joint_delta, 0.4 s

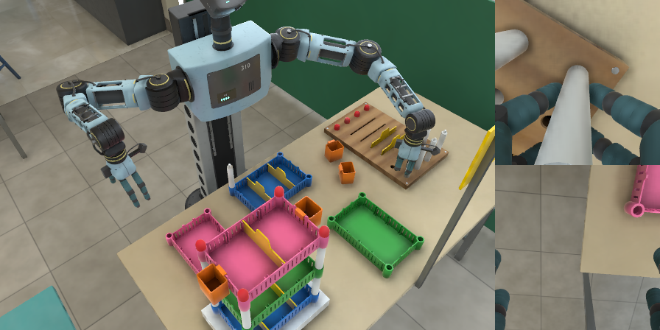R joints 92 126 -78 135 99 -101 -2, 232 -450 201, 0 0 -100, 98 22 0, 112, tips 19 -66 131, 19 66 131, -19 66 131, -19 -66 131. L joints 77 55 -89 66 88 -79 138, 540 412 35, -2 -1 -100, 60 -80 0, 14, tips 18 13 131, 19 -17 131, -19 -5 128, -19 7 128. Torso joints 613. Base. Camera 1115 -521 1144, -59 32 -74, 52 85 -5

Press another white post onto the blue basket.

R500501500500500500499500m500500500r500500500 L541522517555498441517486t500489496i500517493m500506497r500493497 B500500500
